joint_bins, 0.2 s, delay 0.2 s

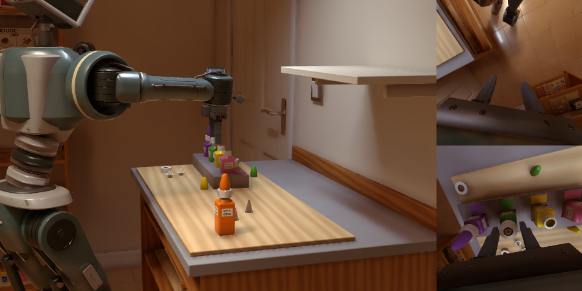R joints 86 33 -83 79 -95 93 78, 547 -180 988, 1 1 -100, -54 -84 -1, 43. L joints 79 64 -61 121 -85 108 -106, 373 272 1065, 1 0 -100, -29 96 0, 52. Torso joints 420. Base. Camera -931 -1433 1320, 75 63 -18, 64 -77 0

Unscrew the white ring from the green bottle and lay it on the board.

126 128 131 128 126 130 213 100 128 128 128 128 128 128 128 121 128 128 128 128
